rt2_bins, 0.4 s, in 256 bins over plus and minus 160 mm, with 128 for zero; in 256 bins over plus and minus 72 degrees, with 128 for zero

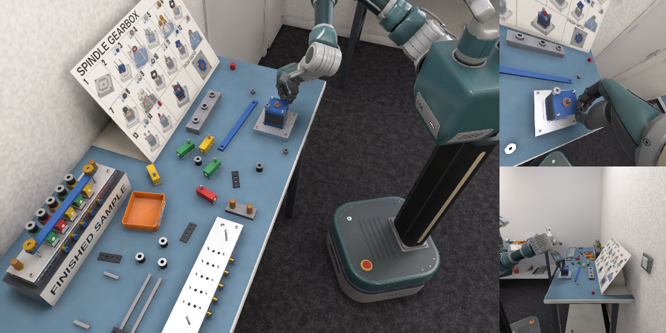R 452 -155 106, -1 1 -100, 39 -92 -1, 7, tips 14 34 124, 24 56 125, 6 55 124, -10 43 56, -22 42 51. Base. Camera 713 699 915, -11 -60 -79, -99 17 0

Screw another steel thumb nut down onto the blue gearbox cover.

0 129 128 129 127 128 44 255 128 128 128 128 128 128 128 128 128 128 128 128 128 128 128 128 128 128
